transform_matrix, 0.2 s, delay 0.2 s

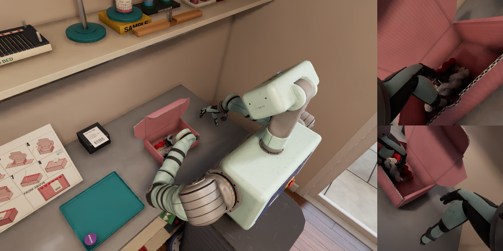R 408 -250 132, 0 0 -100, 98 21 0, 81, tips 13 -11 103, 18 89 104, 3 90 105. L 444 -29 35, 0 0 -100, -100 0 0, 36, tips 13 -14 105, 18 -62 106, 3 -63 106. Base. Camera -92 491 1017, 44 -52 -73, -68 -73 10
right matrix: -0.207 0.978 -0.001 0.408 0.978 0.207 0.000 -0.250 0.001 -0.001 -1.000 0.132; gripper: 0.081; thumb: 0.013 -0.011 0.103; index: 0.018 0.089 0.104; middle: 0.003 0.090 0.105
left matrix: -0.003 -1.000 0.001 0.444 -1.000 0.003 0.000 -0.029 0.000 -0.001 -1.000 0.035; gripper: 0.036; thumb: 0.013 -0.014 0.105; index: 0.018 -0.062 0.106; middle: 0.003 -0.063 0.106
base: 0.000 0.000 0.000

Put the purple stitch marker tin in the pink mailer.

right matrix: -0.207 0.978 -0.001 0.407 0.978 0.207 -0.001 -0.250 0.000 -0.001 -1.000 0.132; thumb: 0.012 -0.010 0.103; middle: 0.003 0.089 0.105
left matrix: -0.005 -1.000 0.001 0.444 -1.000 0.005 0.000 -0.029 0.000 -0.001 -1.000 0.040; gripper: 0.043; thumb: 0.013 -0.011 0.105; index: 0.018 -0.067 0.105; middle: 0.003 -0.067 0.106
